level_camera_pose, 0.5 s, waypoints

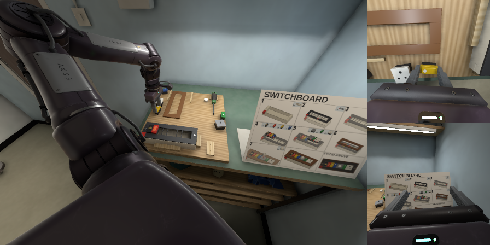R 442 220 79, 36 7 93, 93 -11 -35, 110. L -150 449 529, -1 100 0, -28 -1 -96, 43. Base. Head 50 47. Camera 1366, 0 73 68, 100 0 0
R611555270536507593593489465110 L463612382499600500472499404043 B500500500 E500500

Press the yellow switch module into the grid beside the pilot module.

L464593376499599511474510404034
